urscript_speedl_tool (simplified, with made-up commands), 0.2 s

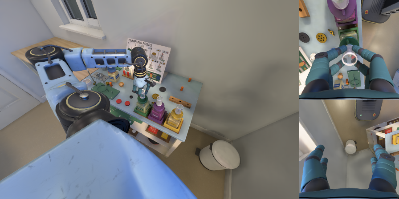R 440 221 -129, 0 100 0, -67 0 74, 112, tips 19 -66 131, 19 66 131, -19 66 131, -19 -66 131. L -45 443 398, 0 100 0, -62 0 -79, 9, tips 19 13 129, 19 -12 129, -19 -12 128, -19 13 129. Base. Head 48 52. Camera 634, 0 79 62, 100 0 0

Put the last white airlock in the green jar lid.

right: speedl(in_tool([-0.001, 0.002, 0.000, 0.00, 0.00, 0.00]), a=5)
right: rq_move(0)
right: set_thumb([0.000, 0.000, 0.000])
right: set_index([0.000, 0.000, 0.000])
right: set_middle([0.000, 0.000, 0.000])
right: set_ring([0.000, 0.000, 0.000])
left: speedl(in_tool([0.000, 0.000, 0.000, 0.00, 0.00, 0.00]), a=5)
left: rq_move(184)
left: set_thumb([-0.001, 0.028, 0.009])
left: set_index([0.000, -0.039, 0.010])
left: set_middle([0.000, -0.038, 0.010])
left: set_ring([0.000, 0.041, 0.005])
set_base([0.000, 0.000, 0.00])
set_head([0.00, 0.00])
